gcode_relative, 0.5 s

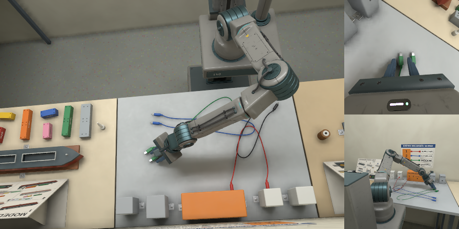R 534 -346 31, 14 -59 -79, -80 -53 26, 31. Base. Camera 770 -170 1155, -34 -9 -94, 3 99 -10

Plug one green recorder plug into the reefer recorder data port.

G91 G1 X0.2 Y-1.5 Z-9.2 A-0.5 B1.1 C0.3 S30.9
